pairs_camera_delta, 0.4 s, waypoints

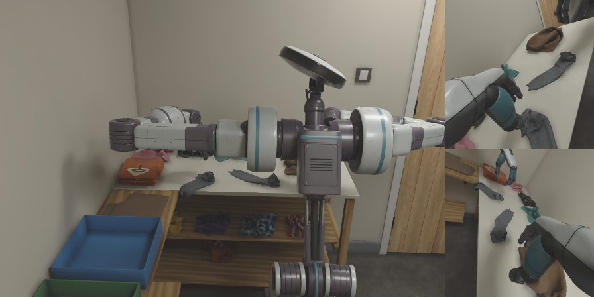R 393 44 2017, 1 91 41, -76 -26 59, 70, tips 21 13 153, 30 103 154, 6 104 154. L -64 31 2071, 0 92 40, -64 31 -71, 45, tips 21 -25 153, 30 -91 154, 6 -91 155. Base. Camera 1815, 0 -91 -41

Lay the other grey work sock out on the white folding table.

R: position x=-25 y=+19 z=+15 rotation rx=-0.1 ry=-6.7 rz=-2.9 grip=+1 thumb thumb_x=+0 thumb_y=-1 thumb_z=+0 index index_x=+0 index_y=+0 index_z=+0 middle middle_x=+0 middle_y=+0 middle_z=+0 | L: position x=-81 y=+1 z=+16 rotation rx=-0.1 ry=-23.9 rz=-10.5 grip=+1 thumb thumb_x=+0 thumb_y=+0 thumb_z=+0 index index_x=+0 index_y=+0 index_z=+0 middle middle_x=+0 middle_y=+0 middle_z=+0
